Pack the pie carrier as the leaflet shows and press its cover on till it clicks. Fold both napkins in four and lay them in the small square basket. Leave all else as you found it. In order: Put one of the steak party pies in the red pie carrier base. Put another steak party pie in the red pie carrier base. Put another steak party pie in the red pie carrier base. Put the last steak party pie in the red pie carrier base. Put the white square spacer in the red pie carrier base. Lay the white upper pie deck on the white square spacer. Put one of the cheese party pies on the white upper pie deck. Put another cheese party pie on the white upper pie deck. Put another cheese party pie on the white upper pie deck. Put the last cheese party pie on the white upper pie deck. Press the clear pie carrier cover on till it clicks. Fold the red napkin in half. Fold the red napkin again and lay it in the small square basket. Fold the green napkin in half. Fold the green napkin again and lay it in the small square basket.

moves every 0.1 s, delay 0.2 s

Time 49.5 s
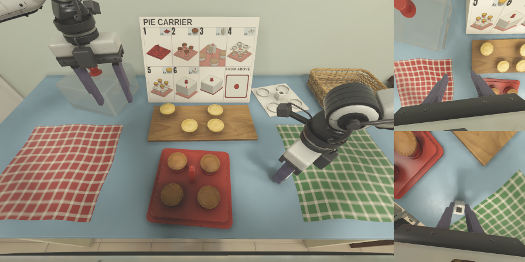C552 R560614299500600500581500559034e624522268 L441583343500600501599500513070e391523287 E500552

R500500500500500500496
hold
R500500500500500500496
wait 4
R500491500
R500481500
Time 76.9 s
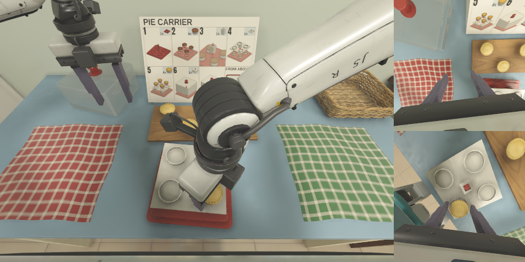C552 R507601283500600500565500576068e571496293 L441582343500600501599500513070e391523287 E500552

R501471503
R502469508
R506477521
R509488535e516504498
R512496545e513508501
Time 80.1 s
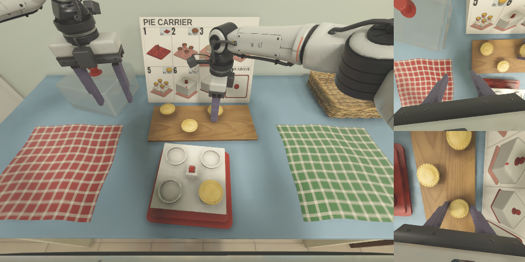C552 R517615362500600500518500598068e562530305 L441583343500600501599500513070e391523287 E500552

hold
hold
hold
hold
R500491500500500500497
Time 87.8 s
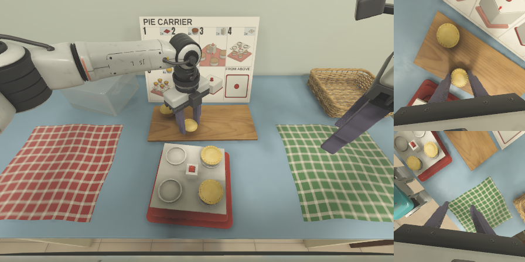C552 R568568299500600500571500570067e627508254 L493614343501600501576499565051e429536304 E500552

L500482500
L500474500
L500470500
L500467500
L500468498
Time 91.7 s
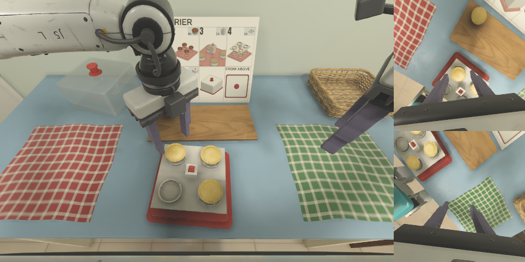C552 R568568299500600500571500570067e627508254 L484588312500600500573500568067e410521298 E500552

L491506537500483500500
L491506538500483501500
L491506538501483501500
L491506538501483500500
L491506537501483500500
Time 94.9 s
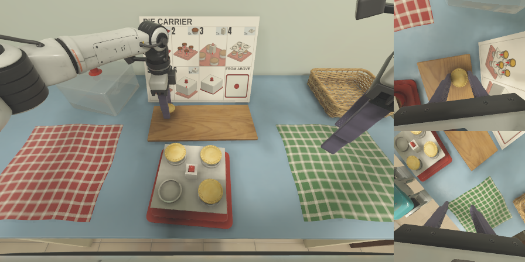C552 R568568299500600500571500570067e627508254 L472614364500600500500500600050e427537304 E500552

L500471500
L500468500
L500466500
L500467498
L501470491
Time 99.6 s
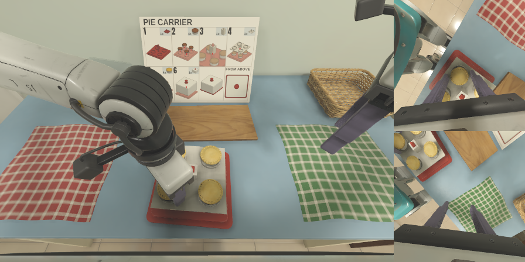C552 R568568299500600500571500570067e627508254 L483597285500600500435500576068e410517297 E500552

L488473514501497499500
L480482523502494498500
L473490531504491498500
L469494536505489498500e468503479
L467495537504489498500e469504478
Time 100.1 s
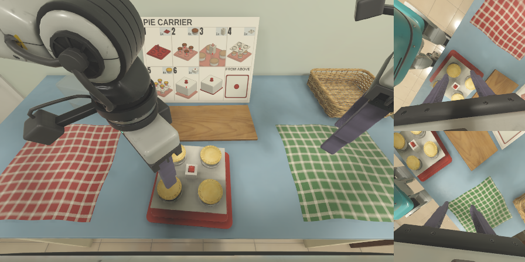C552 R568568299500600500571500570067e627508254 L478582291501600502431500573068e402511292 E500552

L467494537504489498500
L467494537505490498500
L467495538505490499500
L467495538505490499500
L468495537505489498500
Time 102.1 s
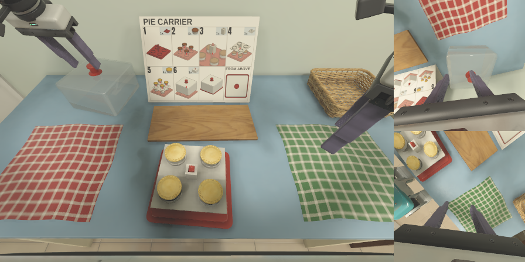C552 R568568299500600500571500570067e627508254 L411572376505594535401501513064e385521282 E500552

L489503527504498501500
L492507520
L496511512
L499512505
L501507501501500500500
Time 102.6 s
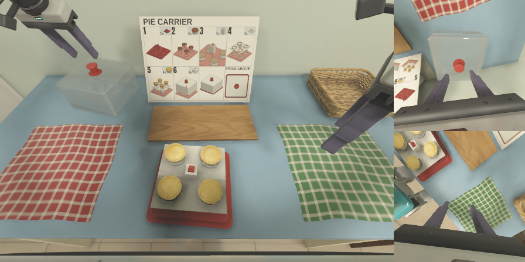C552 R568568299500600500571500570067e627508254 L403574393504592540400500510064e397523292 E500552

L500503500
hold
hold
L500507500500500500493
L500513500500500500487
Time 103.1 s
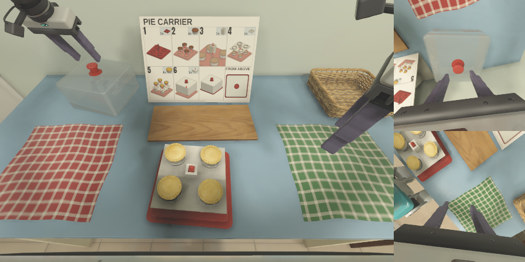C552 R568568299500600500571500570067e627508254 L403577394504591541400500510064e397525292 E500552

L500517501
L500517501500500500485
L501516501
L500512501
L500506500
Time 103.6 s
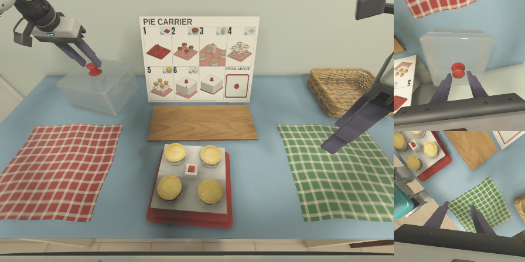C552 R568568299500600500571500570067e627508254 L403584394504591540400500510048e397528292 E500552

L500502500
hold
hold
L500500500500500500460
L500500500500500500460
L500500500500500500460
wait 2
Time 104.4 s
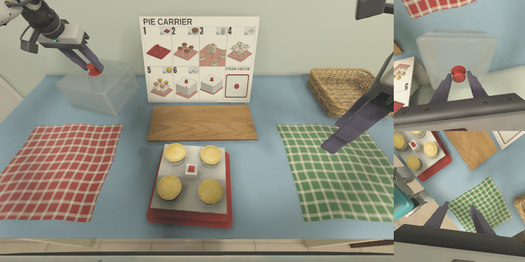C552 R568568299500600500571500570067e627508254 L403588394504591540400500510048e396529292 E500552

L500499500500500500463
hold
hold
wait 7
L499490498
L498482496
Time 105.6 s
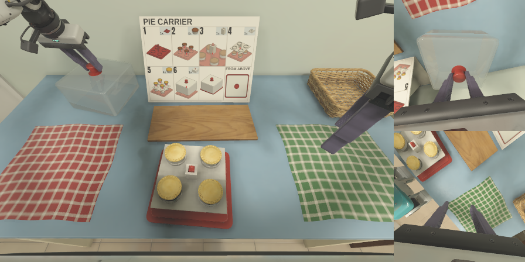C552 R568568299500600500571500570067e627508254 L404588394504591540400500510037e397529292 E500552

L499478492
L500480487e487487489
L501483481500502500500
L502486475500504500500
L503486469500505500500
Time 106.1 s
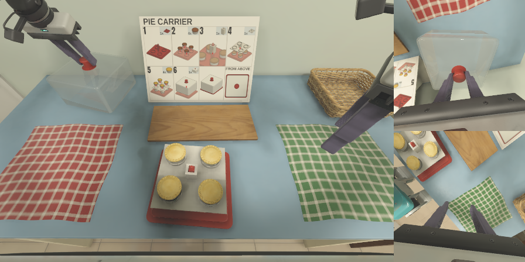C552 R568568299500600500571500570067e627508254 L403579390503591541400499510037e393525289 E500552

L503485465500505500500
L504484463499506499500
L504484463499506499500
L505484463499505500500
L506484463500505500500
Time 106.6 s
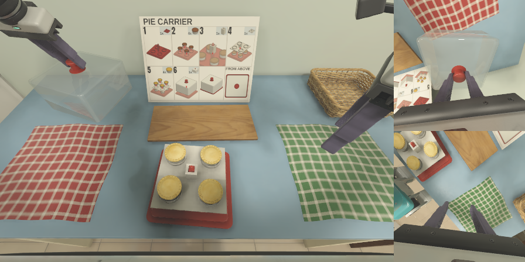C552 R568568299500600500571500570067e627508254 L405571372508591540402500519037e379522276 E500552

L509485463500505500500
L511487464499506500500
L514488467499508500500
L516490469499510499500
L519491471500512499500
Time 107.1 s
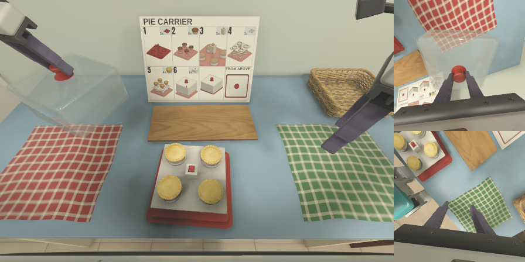C552 R568568299500600500571500570067e627508254 L409564352511591539404499529037e371522262 E500552

L520492472500514500500e495498487
L523492472500515500500
L526493472499515500500
L527493472499515500500
L528494472500515500500
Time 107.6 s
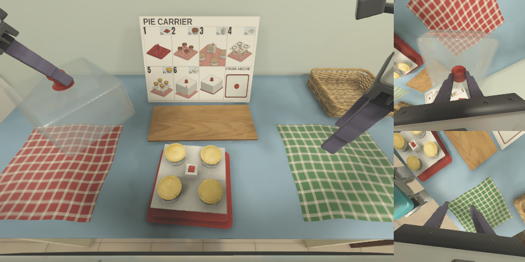C552 R568568299500600500571500570067e627508254 L420560337520591535414499552037e367523254 E500552

L528494472500515499500
L528494471499515499500
L528494472499515500500
L528494472500515500500
L528494474500515500500
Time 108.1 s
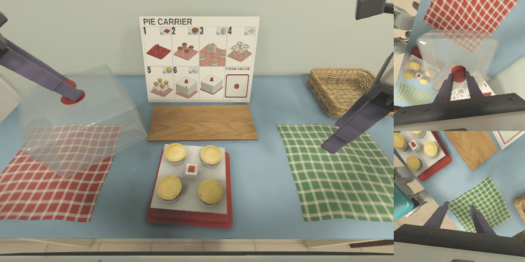C552 R568568299500600500571500570067e628508254 L435557321530592527432500574037e366523252 E500552

L528495477500514500500
L528497481500512500500
L527497484500511499500e506491510
L529497485499510499500e507489512
L531497487500508500500
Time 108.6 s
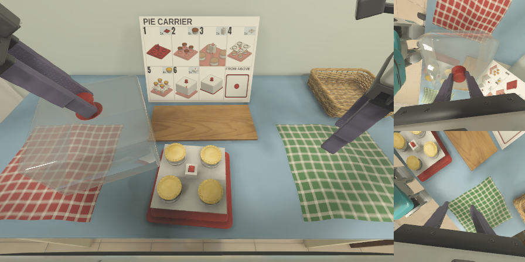C552 R568568299500600500571500570067e627508254 L451555308535592519454499589037e368520256 E500552

L533499489500507500500
L534499491500508499500
L533499492500508499500
L533499493500507500500
L534499493500508500500
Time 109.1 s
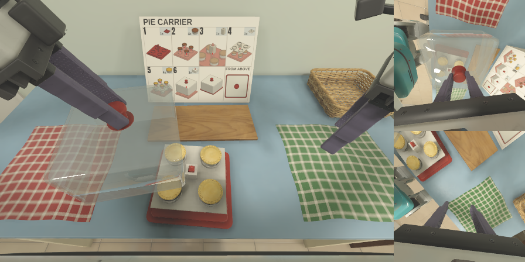C552 R568568299500600500571500570067e627508254 L468555302538592513468500595037e374515265 E500552

L534499493500508499500e522487520
L533499493500508499500
L533498493500508500500
L533499493500507500500
L530500494500506499500
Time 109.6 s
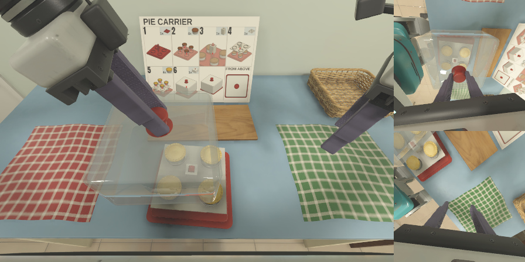C552 R568568299500600500571500570067e627508254 L486554298539592507483500598037e386508278 E500552

L520501496500505499500
L511502498
L505502499
hold
hold
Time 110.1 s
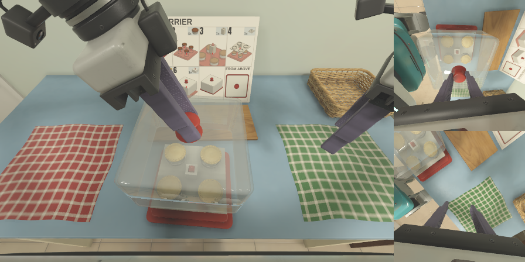C552 R568568299500600500571500570067e627508254 L498555296540592503491500600037e397506286 E500552

L499499500500501500500
hold
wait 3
L500500500
hold
hold
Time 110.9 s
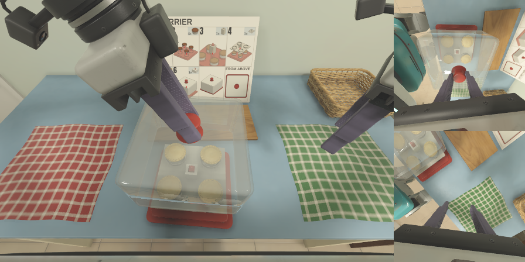C552 R568568299500600500571500570067e627508254 L498556296540592503492500600037e397506286 E500552

hold
L499507499
L499516500
L500520500
L500521500
L500521499e498506501
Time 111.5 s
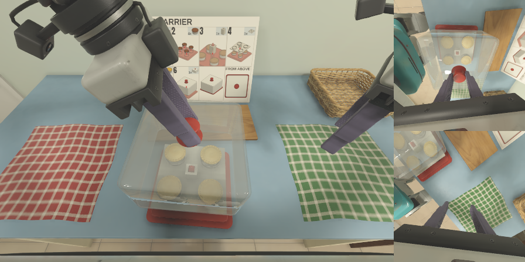C552 R568568299500600500571500570067e627508254 L498559296540592503492500600037e396508286 E500552

L499521500500499500500e498505501
L499521500
L500522500
L500522500
L500520500
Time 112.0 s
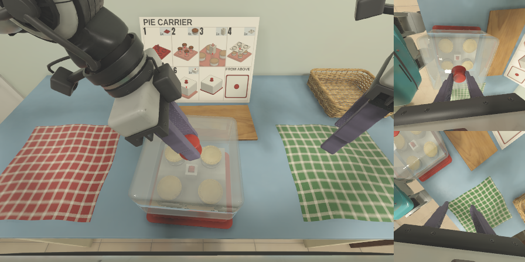C552 R568568299500600500571500570067e627508254 L498572296540591504491500600037e396512288 E500552

L499517499
L500513499
L500507500
hold
hold
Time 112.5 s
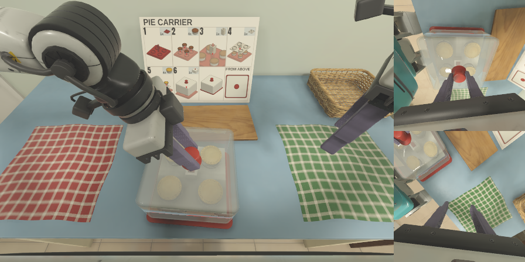C552 R568568299500600500571500570067e628508254 L498582296540591504491500600037e396517289 E500552

hold
L500500500
L500502501
L500503500
L500503500
L500503500
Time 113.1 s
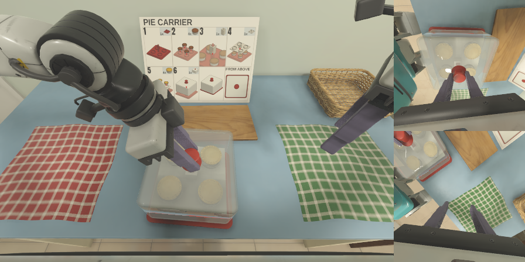C552 R568568299500600500571500570067e627508254 L498584296540592504491500600037e396518290 E500552

L500503500
L500503500
L500503499
L499504500
L499505500
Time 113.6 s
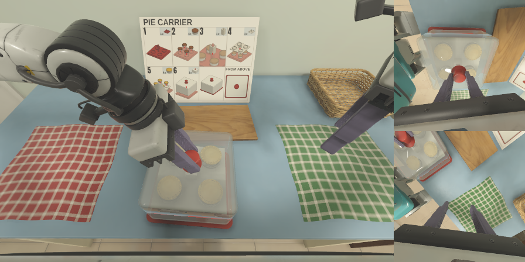C552 R568568299500600500571500570067e627508254 L498586296540591504491500600037e396519290 E500552

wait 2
L500506500
L500507500
L500508500
L500510501
L500511501
L500511501
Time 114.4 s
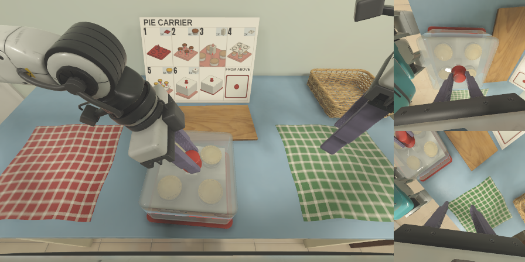C552 R568568300500600500571500570067e628508254 L498586296541591504491499600037e396519290 E500552

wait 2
L500509501
L500506501
L500504501
R500500501 L500502501
L500499501e503494500
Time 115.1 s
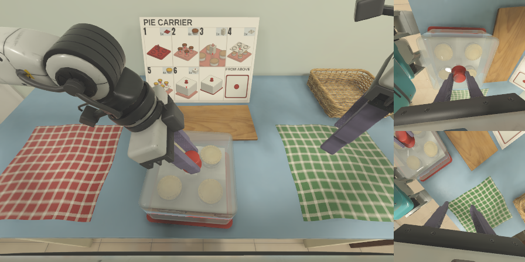C552 R568568299500600500571500570067e628508254 L498586296541591504491500600037e395520290 E500552

L500497501
L500494501
L500492501
L500492500
hold
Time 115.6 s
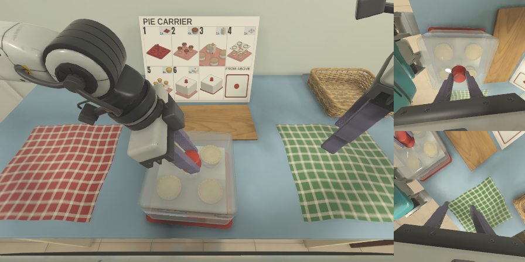C552 R568568299500600500571500570067e627508253 L498585296540592503491500600037e396518290 E500552

hold
hold
L500498500
L500500500
L499502500
L499501499
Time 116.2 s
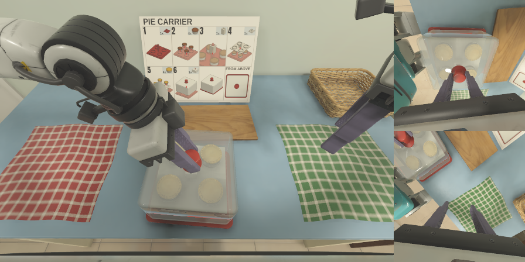C552 R568568299500600500571500570067e627508254 L498585296540592503491500600037e396517290 E500552

L499501500
hold
hold
L499501500500501500519
L499500500
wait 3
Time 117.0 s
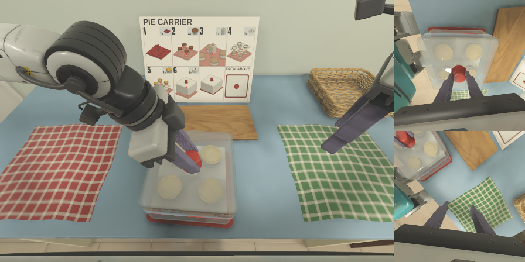C552 R568568299500600500571500570067e627508254 L498586296540591504491500600037e396518290 E500552

L500500499
hold
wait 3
L496493500
L492484499
L488477499
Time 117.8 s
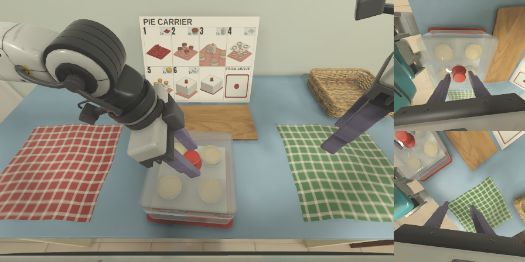C552 R568568299500600500571500570067e627508254 L498585296540591504492500600056e396518290 E500552

L485474500500499501500
L483478502499496502500
L482484504498493504500
L481490505497490506500
L480493506496487508500
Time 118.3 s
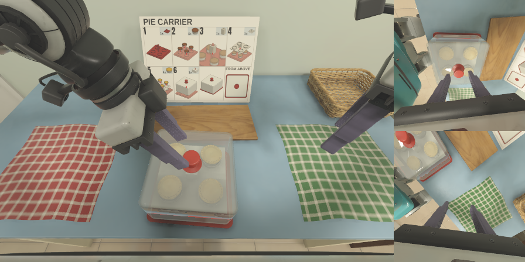C552 R568568299500600500571500570067e627508254 L491574296539592504489500599056e390514284 E500552

L478494506496486508500
L476494507496486508500e499487493
L475494507496485508500
L475494507496485509500
L475494507496486509500
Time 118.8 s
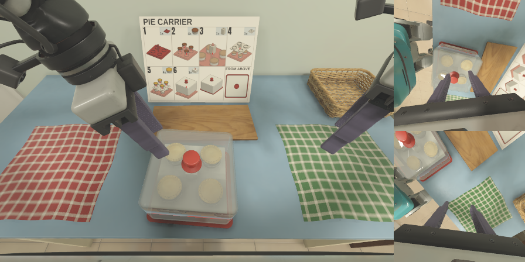C552 R568568299500600500571500570067e627508254 L479570299526596506466504594056e389509281 E500552

L476493507496486508500
L476493507497487508500
L478494506497488508500
L481496505497489507500
L485496504498491506500
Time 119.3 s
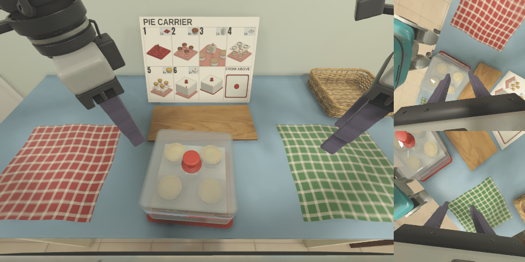C552 R568568299500600500571500570067e627508254 L466566303510599503442503581056e388505278 E500552

L489497503499494504500
L493498502499496503500
L496499501
hold
L500500500500500500500
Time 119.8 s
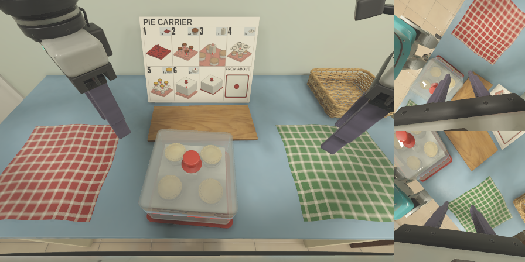C552 R568568299500600500571500570067e627508254 L459564305500600500430500572056e389503278 E500552

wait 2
B499500504
B498500510
B497500517
B496500524
B494500531
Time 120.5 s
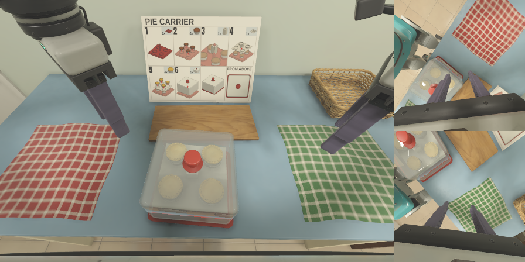C552 R568568299500600500571500570067e627508254 L458564305500600500430500571056e389503278 E500552

R499500500 L499500499 B493500538
L499500499 B492500544
B491499549
B489499555
R500500500 B488499561
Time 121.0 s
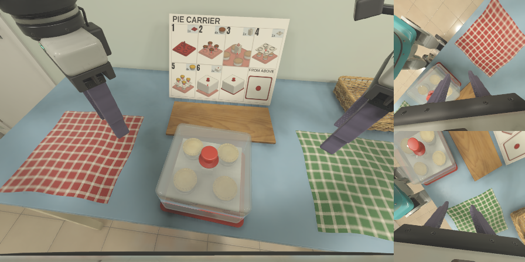C552 R568568299500600500571500570067e627508254 L458564305500600500430500571056e389503278 E500552

L499500499500499500500 B488500565
B487499569
R500500501 B486499573
B486499577
B486499579
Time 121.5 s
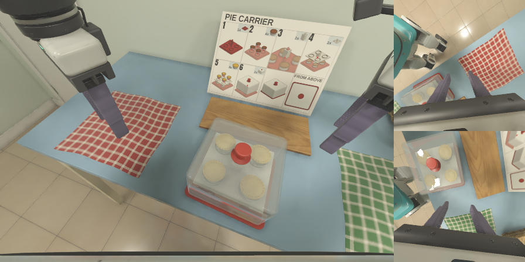C552 R568568300500600500571500570067e627508254 L458564305500600500429500571056e389503277 E500552

B485499581
B484499582
B484499583
B485499584
B485499583
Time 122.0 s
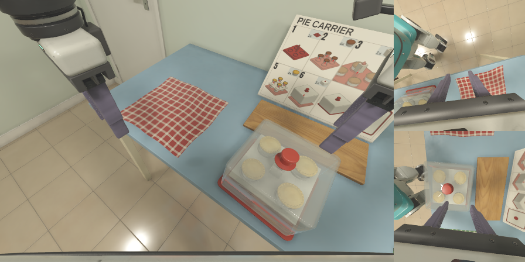C552 R568568300500600500571500570067e627508254 L458564305500600500429500571056e388503277 E500552

B485498582
B485498580
B485499578
R500500500 B486500576
B487499572
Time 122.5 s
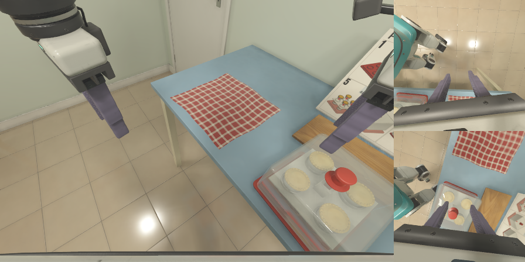C552 R568568300500600500571500570067e627508254 L458564305500600500429500571056e388503277 E500552

B487499568
B488499564
B489500559
B490500553
B491500548
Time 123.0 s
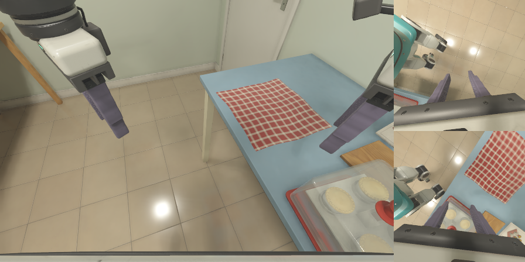C552 R568568300500600500571500570067e627508254 L458564305500600500429500571056e388503277 E500552

L501500500 B492499542
R501500500 B493499536
B495500529
B496500522
R500500500 L500500501 B497500515
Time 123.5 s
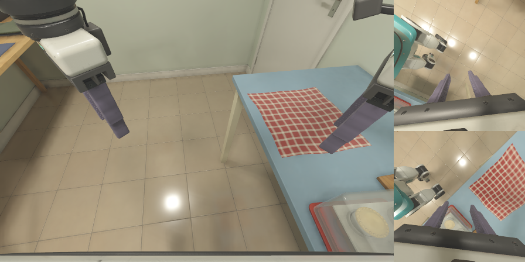C552 R568568300500600500571500570067e627508254 L458564305500600500429500571056e389503278 E500552

R501500499 L501500501500501500500 B499500508
L501500500 B502500502
B507500499
B515500499
L500500501 B523500500
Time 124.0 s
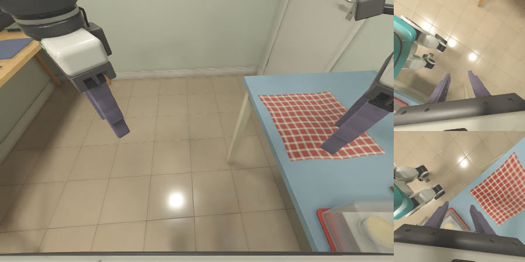C552 R568568299500600500571500570067e627508254 L458564305500600500430500571056e389503278 E500552

B531500501
B539500500
B545500500
B551500500
B556500500
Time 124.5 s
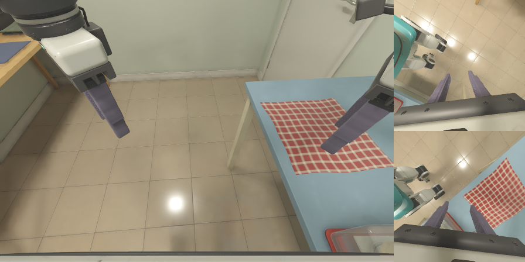C552 R568568300500600500571500570067e628508254 L458564305500600500430500571056e389503278 E500552

B561500500
B564500500
B567500500
B569500500
B571500500
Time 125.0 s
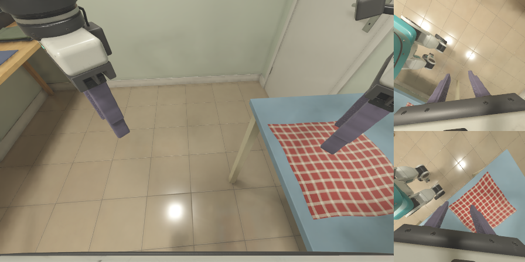C552 R568568299500600500571500570067e627508254 L458564305500600500430500571056e389503278 E500552

B571500500
B570500500
B567500500
B565500500
B562500500
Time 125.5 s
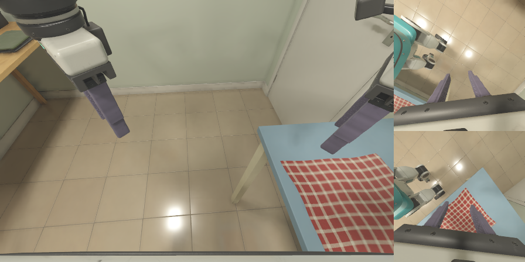C552 R568568299500600500571500570067e627508254 L458564305500600500430500571056e389503278 E500552

B557500500
B552500500
B546500500
B540500500
B533500500
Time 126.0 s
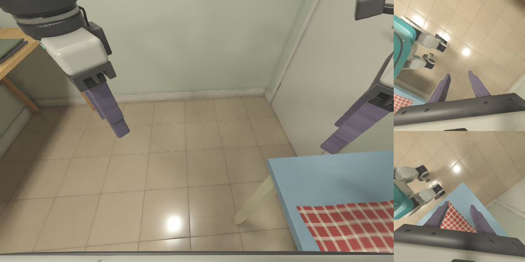C552 R568568299500600500571500570067e627508254 L458564305500600500430500571056e389503277 E500552

B525500500
B517500500
B510500500
B503500498
B500500494
